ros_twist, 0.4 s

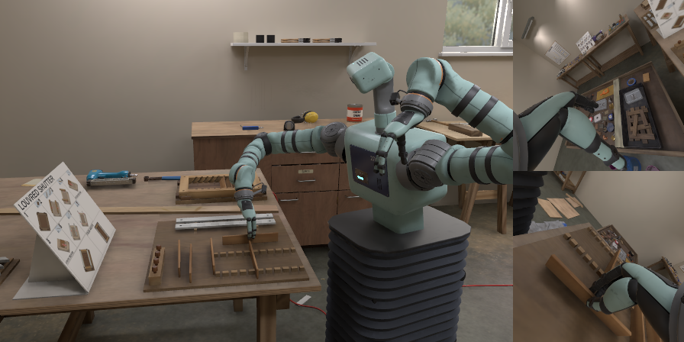R 457 -152 840, 0 0 -100, 23 97 0, 4, tips 13 31 105, 21 47 106, 6 47 106. L 342 374 1200, 0 0 -100, -94 -34 1, 81, tips 13 10 103, 18 -89 104, 3 -90 105. Base. Camera 939 1082 1441, -36 -89 -28, -93 38 0

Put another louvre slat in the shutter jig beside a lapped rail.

right_twist: {linear: {x: 0.000, y: -0.001, z: 0.051}, angular: {x: 0.00, y: 0.00, z: 0.00}}
right_gripper: {position: 0.000}
right_thumb: {thumb_x: 0.003, thumb_y: 0.024, thumb_z: -0.011}
right_index: {index_x: -0.003, index_y: -0.007, index_z: -0.005}
right_middle: {middle_x: -0.002, middle_y: -0.007, middle_z: -0.007}
left_twist: {linear: {x: 0.000, y: 0.000, z: 0.000}, angular: {x: 0.00, y: 0.00, z: 0.00}}
left_gripper: {position: 0.081}
left_thumb: {thumb_x: 0.000, thumb_y: 0.000, thumb_z: 0.000}
left_index: {index_x: 0.000, index_y: 0.000, index_z: 0.000}
left_middle: {middle_x: 0.000, middle_y: 0.000, middle_z: 0.000}
cmd_vel: {linear: {x: 0.000, y: 0.000}, angular: {z: 0.000}}
